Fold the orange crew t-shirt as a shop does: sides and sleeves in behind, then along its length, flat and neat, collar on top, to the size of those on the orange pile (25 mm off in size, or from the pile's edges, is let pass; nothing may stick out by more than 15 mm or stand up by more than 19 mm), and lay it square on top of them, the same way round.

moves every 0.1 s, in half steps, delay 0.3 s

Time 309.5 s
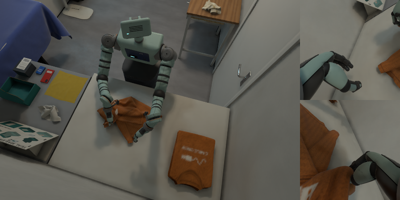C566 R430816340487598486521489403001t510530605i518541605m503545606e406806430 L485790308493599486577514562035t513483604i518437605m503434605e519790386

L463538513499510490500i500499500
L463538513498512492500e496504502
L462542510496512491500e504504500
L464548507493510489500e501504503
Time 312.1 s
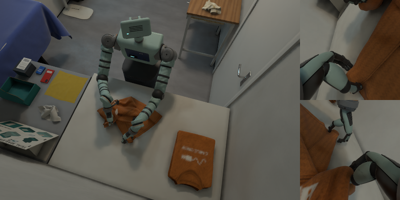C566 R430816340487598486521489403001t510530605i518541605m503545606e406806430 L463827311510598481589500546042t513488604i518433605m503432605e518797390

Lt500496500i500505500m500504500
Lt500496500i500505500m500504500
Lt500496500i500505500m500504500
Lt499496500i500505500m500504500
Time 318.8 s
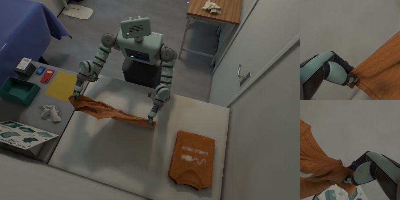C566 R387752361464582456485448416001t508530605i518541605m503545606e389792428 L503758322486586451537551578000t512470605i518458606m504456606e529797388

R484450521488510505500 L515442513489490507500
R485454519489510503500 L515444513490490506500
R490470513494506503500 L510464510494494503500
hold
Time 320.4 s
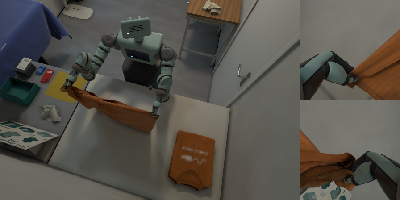C566 R380734368454573450478436427001t508530605i518541605m503546606e387784425 L509736326487577437522564574000t512470605i518458606m504456606e527788383

hold
hold
hold
hold
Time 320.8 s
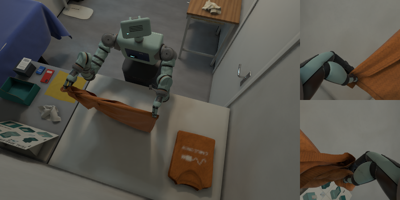C566 R380734368454573450478436427001t508530605i518541605m503546606e387784425 L509736326487577437522564573000t512470605i518458606m504456606e527788383

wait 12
R507506504500498500500 L491470511495500501500
R514516504501496498500 L482444520491500504500
R516518504503494499500 L479438525489500503500
R517518503503492499500 L479438525489500503500
R517518503503492499500 L480438523489500503500
R515518502503494499500 L479438520489500503500
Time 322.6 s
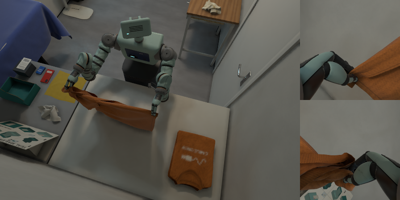C566 R381735368454573449479436426001t508530605i518541605m503546606e387786425 L507732327486575435521566572000t512470605i518458606m504456606e525785382

R515518502501494498500 L479438520488502505500
R517520503501494498500 L480438523488502505500
R517518503503494499500 L480438523489500503500
R515518502503494499500e494514510 L480438523489500503500
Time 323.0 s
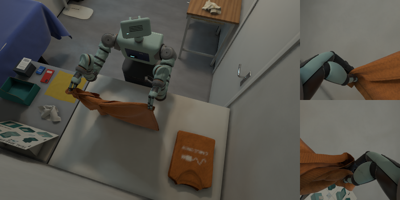C566 R385741368458574448483437424001t508530605i518541605m503546606e389790427 L502717332484568429519573566000t512470605i518458605m504456606e520776380

R515518502503492499500 L480438523489500503500
R519518504503492499500 L480438523488500505500
R528520504503494499500 L474436525488506505500
R539522504503492499500 L471436527487510506500
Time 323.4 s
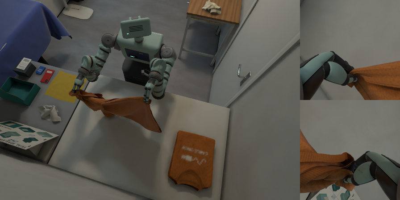C566 R389746367461575448486439422001t508530605i518541605m503546606e389793428 L497704336482562424518578559000t512470605i518458605m504456606e517766379

R544522504502492501500 L470436529487510506500e497462501
R544524504503492499500 L470436529487510506500e499460502
R544524504503492499500 L470436529487510506500e495460504
R542524503503492499500 L468436528487510506500e494460506
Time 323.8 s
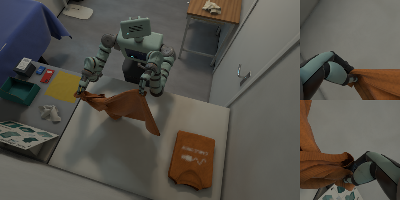C566 R395751368464577447490440420001t508530605i518541605m503546606e391797430 L491690341477555419517584552000t512470605i518458605m504456606e513757380

R542522503503492499500 L468436528487510506500
R544522504503492499500 L468436528487512506500
R544524504503492499500 L468436528487512506500
R544522504503490499500 L470436529487510506500
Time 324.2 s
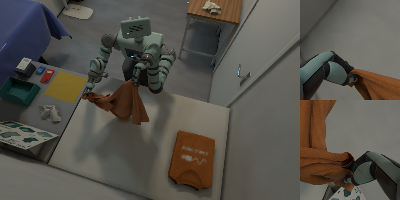C566 R403757368466577446494441419001t508530605i518541605m503546606e395802431 L484678346470547417517588544000t512470605i518458605m504456606e512747381

R551514504502490501500 L471434530487510506500
R557506501500488500500 L471432530486510508500
R563504499500486500500 L472432528486510508500
R563504499500486500500e514500492 L472432528487508506500
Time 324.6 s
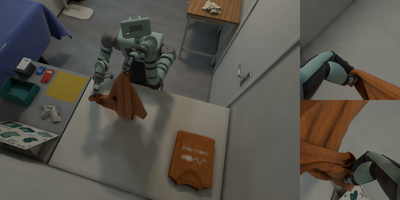C566 R414763368471579446500443418001t509530605i518541605m502546607e399806432 L475662352461537416516593534000t512470605i518458605m504456606e510737383

R562504501500486500500e514498492 L472432528487508506500
R555504501501488498500e516498493 L473436526487510506500
R534500501501492498500 L485460519
R512498503 L497486510496502502500
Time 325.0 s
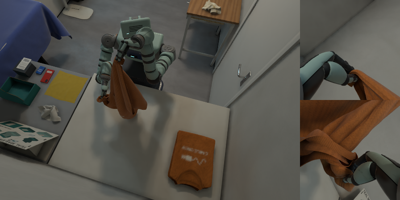C566 R427765367475579443508443418001t509530605i518541605m502546607e404806431 L468647358454528416513596524000t512470605i518458605m504456606e508727387

hold
hold
hold
hold
